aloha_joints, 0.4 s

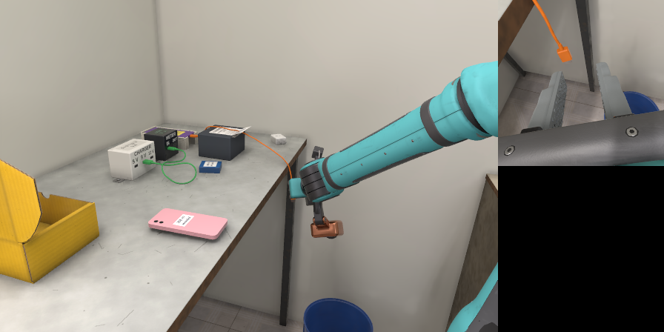R joints 50 -15 142 -94 25 -75, 320 -460 813, 15 -84 -53, -97 -23 8, 32. Base. Camera 321 484 1248, 16 -92 -36, -99 -17 1
[0.881, -0.265, 2.483, -1.637, 0.429, -1.303, 0.29, 0.000, 0.000, 0.000]

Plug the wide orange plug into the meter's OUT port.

[0.885, -0.212, 2.512, -2.078, 0.422, -0.917, 0.29, 0.000, 0.000, 0.000]
